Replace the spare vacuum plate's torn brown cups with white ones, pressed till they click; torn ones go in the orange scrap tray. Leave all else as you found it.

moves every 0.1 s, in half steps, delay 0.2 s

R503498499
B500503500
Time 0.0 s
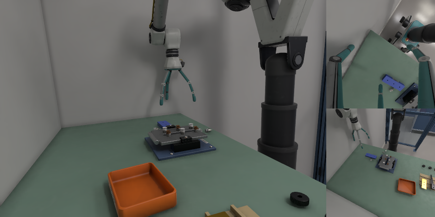C510 R509536486499600500536500407175t500404700i583548700m417548700e517401422

B499510500
B498519500
B497529500
B496539500
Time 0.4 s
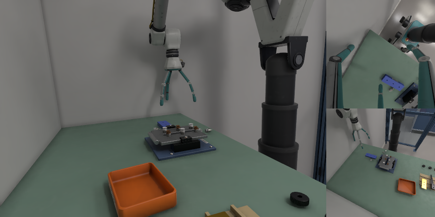C510 R510536484500600499536499407175t500404700i583548700m417548700e519401418

B496547500
B495554501
B494559501
B494563500
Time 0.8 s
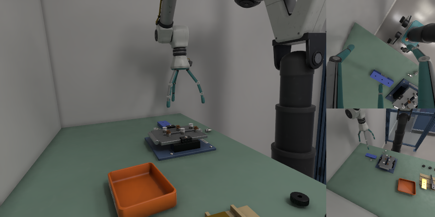C510 R519536465499600500536500407175t500404700i583548700m417548700e529400399

B494566500
B494569500
B493570501
B493569501
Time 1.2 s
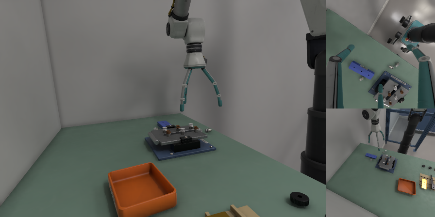C510 R532536440499600500536500407175t500404700i583548700m417548700e541401375

B494566500
B495562500
B495557501
B495550501
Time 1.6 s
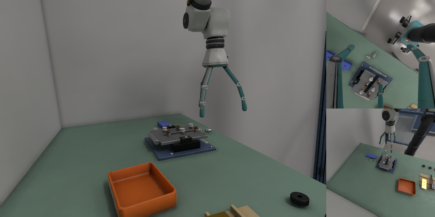C510 R545536413499600500536500407175t500404700i583548700m417548700e553401350

B496543500
B496535500
B497526500
B498516500
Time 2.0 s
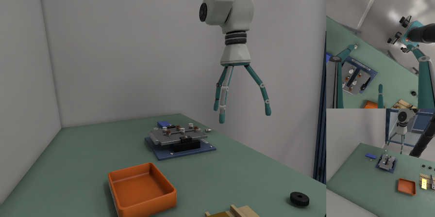C510 R553536396499600500536500407175t500404700i583548700m417548700e561401333

B500507500
hold
hold
hold
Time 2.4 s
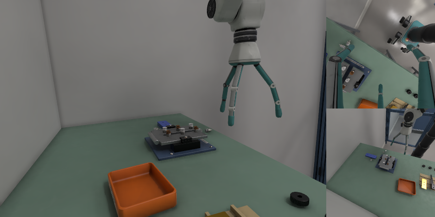C510 R555536392499600500536500407175t500404700i583548700m417548700e562401330

hold
hold
R492492498500486500500t500503500i498499500m502499500e493488512 B500500500
R474490500500472500500t500508500i493496500m507496500e484480526
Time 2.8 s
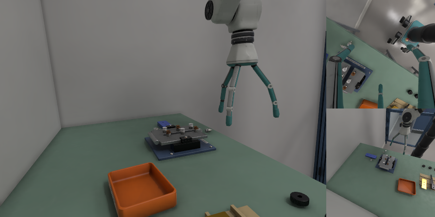C510 R555536393499600500536500407175t500404700i583548700m417548700e563401329

R440486510500460500500t500512500i490494500m510494500e477482533
R412486517500454500500t500511500i490494500m510494500e476496528
R386486522502452501500t500511500i491495500m509495500e472512530
R373490523502454501500t500511500i490495500m510495500e471534520
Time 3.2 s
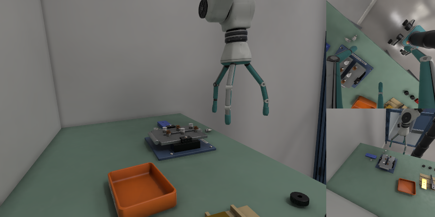C510 R546534395500600499555499416155t500416700i573542700m427542700e560398333

R365494525502454501500t500511500i491495500m509495500e466542529
R368498525502454501500t500511500i491494500m509495500
R381502521502454501500t500511500i491494500m509494500
R402506518501456503500t500511500i490494500m509494500
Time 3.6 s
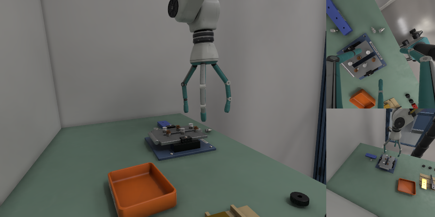C510 R523534400501600500576499435128t500430700i561535700m439536700e555404338

R433510513501460503500t500511500i490495500m510494500
R463512508501468503500t500511500i490495500m510495500
R484508504501480503500t500511500i490494500m510495500
R496502500501488503500t500512500i490494500m510494500
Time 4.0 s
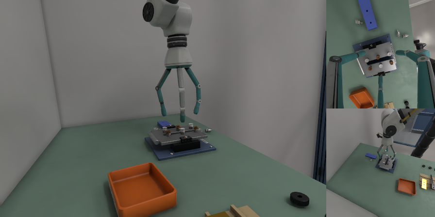C510 R509536403501600500590499455100t500445700i549528700m451528700e551410343

Rt500512500i490494500m510494500
R504498498500498500500t500512500i490494500m510494500
Rt500512500i489494500m511494500
Rt500512500i489494500m511494500
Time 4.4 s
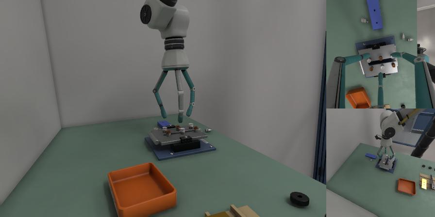C510 R508536403500600500592500460070t500460700i537521700m463521700e550410344

Rt500506500i490494500m511494500
Rt500506500i495497500m505497500
Rt500502499m501499499
Rt500511498i490494497m510494497
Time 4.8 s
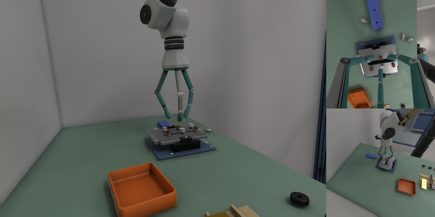C510 R508536403500600500592500460044t500471700i524514700m476514700e550410344

R505494499t500501500i498499500m502499500
Re496496507
Rt500495501
Ri502501500
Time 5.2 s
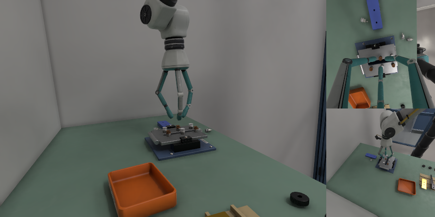C510 R508536403500600500592500460036t500475699i521512699m479512699e550410344

hold
hold
R502518497t500505500i496498500m504497500
R500538496
R500550496t500505500i496498500m505497500
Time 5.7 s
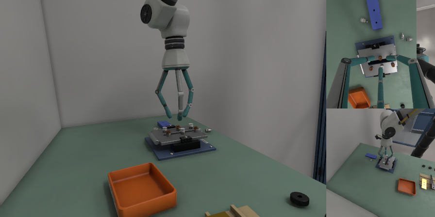C510 R508536403500600500592500460040t500474700i523513699m478513700e550410344

R501546498t500504500i496498500m504498500
R503528499t500504499i495497499m506497499
Rt500502500i499499500m501499500
Ri499500500
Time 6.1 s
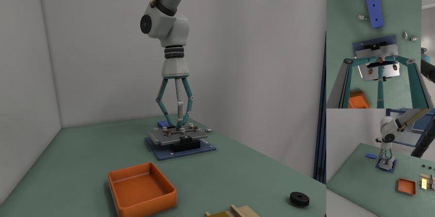C510 R508544403500600500592500460026t500480699i517510699m484509700e549416345

Rt500501501i499499501m502499501
Rt500505500i496498500m504498500
Rt500505500m505498500
Rt500506500i495497500m505497500
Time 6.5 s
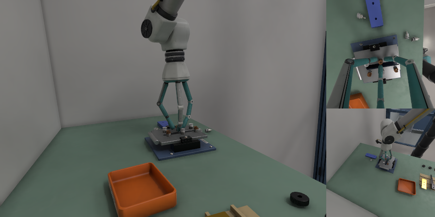C510 R508545403500600500592500460020t500483700i514508700m487507700e549416345

Rt500505500m505497500
Rt500501500i496498500m505497500
Rt500503498i497498498m504498498
Rt500509497i490494496m510494496
Rt500514495i484491493m516491492
